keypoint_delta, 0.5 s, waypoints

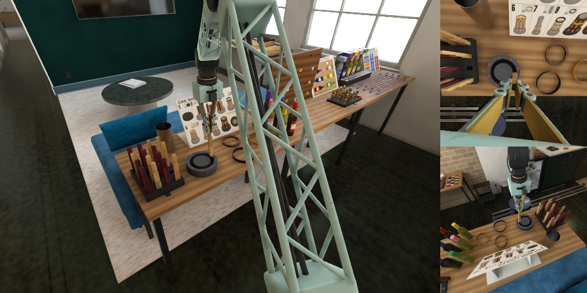R -55 577 940, 1 100 0, 88 -1 48, 8. Base. Camera 810, 0 59 80, 100 0 0

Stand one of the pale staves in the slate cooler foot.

R501533500506500504491500495 B500500500
